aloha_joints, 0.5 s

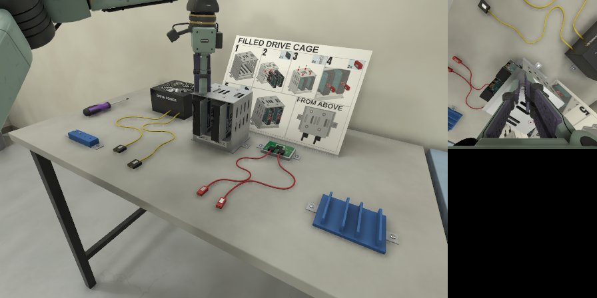R joints -39 117 87 75 64 99 -162, 791 -21 164, 0 0 -100, 83 55 0, 8. Torso joints 571. Base. Camera 202 -330 368, 80 32 -51, 40 -92 4
[-0.684, 2.050, 1.524, 1.308, 1.116, 1.730, -2.831, 0.07, 0.571, 0.000, 0.000, 0.000]

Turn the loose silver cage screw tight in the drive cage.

[-0.685, 2.041, 1.518, 1.308, 1.126, 1.731, -2.762, 0.05, 0.571, 0.000, 0.000, 0.000]
